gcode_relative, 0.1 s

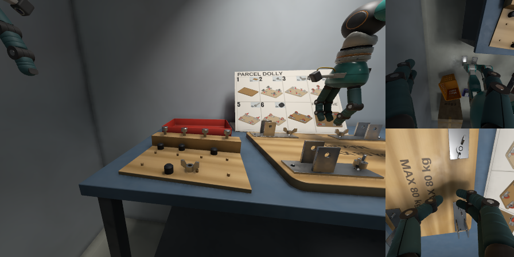R 617 -349 89, 8 -1 -100, 100 -1 8, 24, tips 0 -22 145, 12 20 146, -12 20 146. L 368 361 199, 0 1 -100, 0 -100 -1, 126, tips 0 75 145, 12 -74 147, -12 -74 147. Base. Camera 190 12 155, 96 12 -25, 13 -99 0

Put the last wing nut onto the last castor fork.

T1 G91 G1 X-10.6 Y20.9 Z0.8 A0.1 B0.4 C-0.5 S24.3
